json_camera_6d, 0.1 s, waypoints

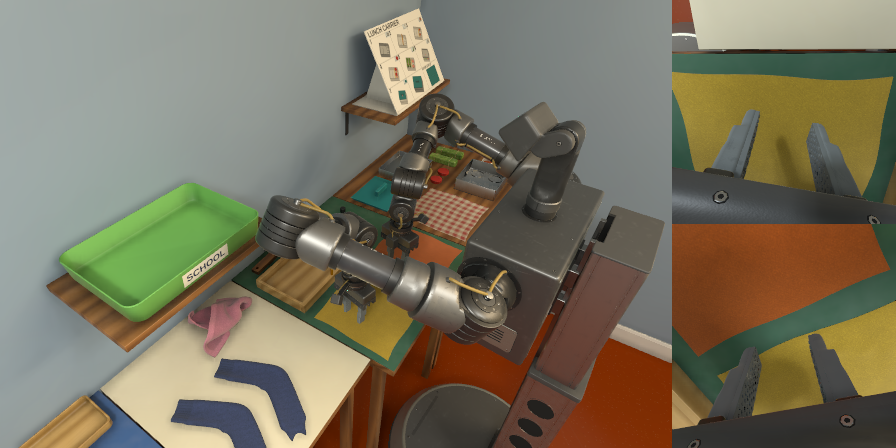R 192 112 1321, 1 78 62, 67 46 -59, 43. L 50 246 1165, 1 79 62, -68 -45 58, 43. Base. Camera 991, -1 -79 -62
{"right": {"position": [0.192, 0.112, 1.321], "rotation": [0.744, -0.421, 0.518, 0.668, 0.457, -0.588], "gripper": 0.043}, "left": {"position": [0.050, 0.246, 1.165], "rotation": [-0.737, 0.422, -0.527, -0.675, -0.451, 0.583], "gripper": 0.043}, "base": [0.000, 0.000, 0.000]}

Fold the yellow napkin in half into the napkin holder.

{"right": {"position": [0.175, 0.165, 1.323], "rotation": [0.606, -0.494, 0.623, 0.796, 0.372, -0.478], "gripper": 0.039}, "left": {"position": [0.041, 0.281, 1.179], "rotation": [-0.599, 0.499, -0.626, -0.800, -0.365, 0.475], "gripper": 0.039}, "base": [0.001, 0.000, 0.000]}
